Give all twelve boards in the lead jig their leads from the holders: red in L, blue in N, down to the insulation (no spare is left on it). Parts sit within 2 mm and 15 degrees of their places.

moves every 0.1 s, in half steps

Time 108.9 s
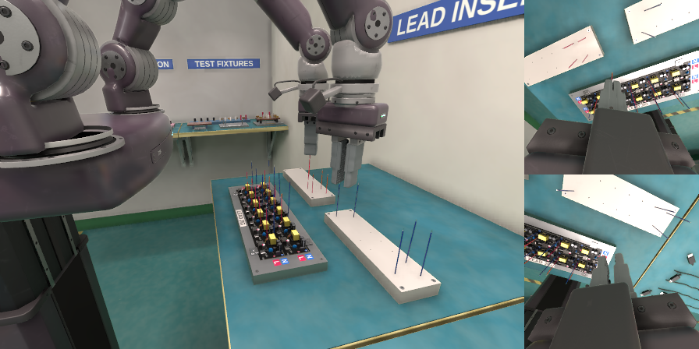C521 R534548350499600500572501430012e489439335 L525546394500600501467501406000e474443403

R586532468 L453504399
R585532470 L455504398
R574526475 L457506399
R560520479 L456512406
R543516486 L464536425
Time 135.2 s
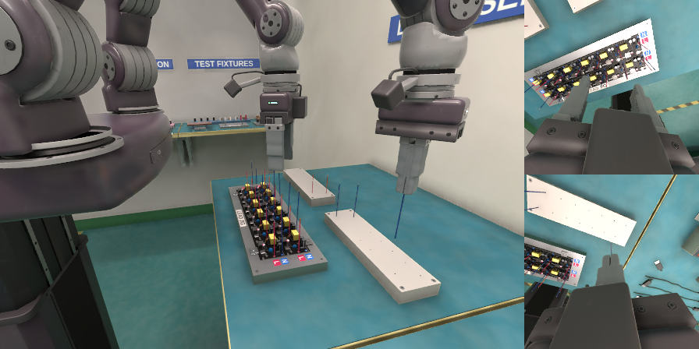C521 R549545338500600500572500431000e496443329 L505541369500600499468500405064e460436391

R421498531 L456474599
R421498531 L455474596
R420500533 L454474598
R421500531 L454474598
R426506530 L456474599
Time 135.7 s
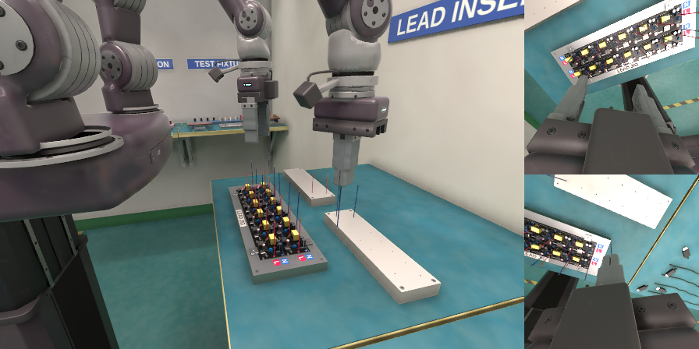C521 R528545346500600500572499430000e483435333 L494534395501600499468499405070e448426406

R437518526 L457476597504500502500
R455532517 L456476594
R473546509e501508507 L457474597e460478529
R487546504e504514505 L459480589e472478524
R495536502 L463490577
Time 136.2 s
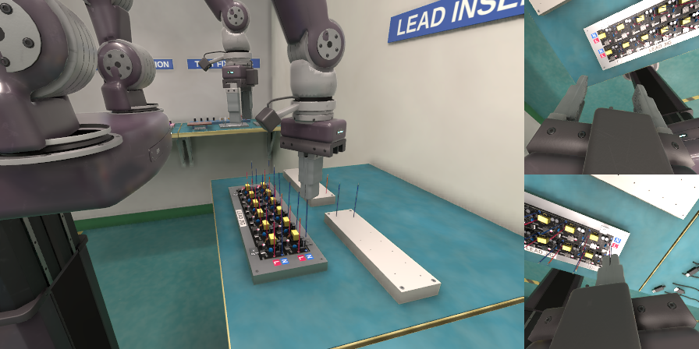C521 R517554350500600500572500430000e482438336 L483528421501600499468499405070e436420415

R498526499 L473504558
R498516499e519506507 L486516531e501504507
R498510499 L492516512
L496508503
hold
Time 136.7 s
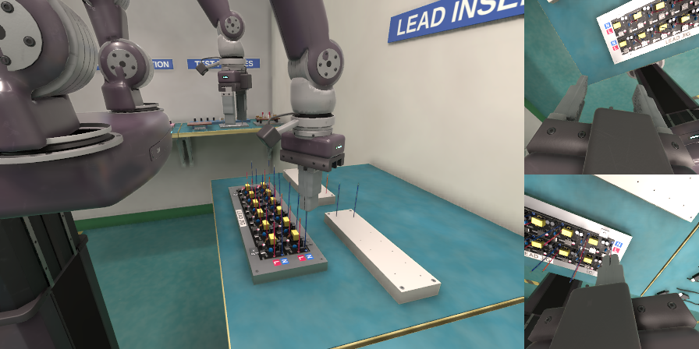C521 R517558350500600500572500430000e486440338 L479531429500600500468500405070e436421417

hold
hold
hold
hold
R499500497 L499498497
hold
